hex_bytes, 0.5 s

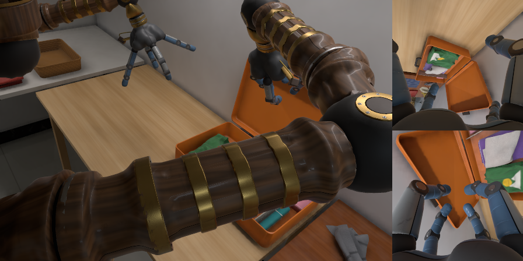R 279 414 761, 45 83 34, -82 23 53, 46, tips 0 -33 179, 32 0 179, 0 33 179, -33 0 179. L -89 533 1053, 42 91 -5, -36 21 91, 150, tips 0 85 179, 146 0 158, 0 -85 179, -146 0 157. Base. Camera 850, 5 61 79, 100 -8 0

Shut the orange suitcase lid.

59380B97182375E5FBC338008008008008008008008008008008008007FB7FD8068008008003B9800800800800800800800800800800800800800800800
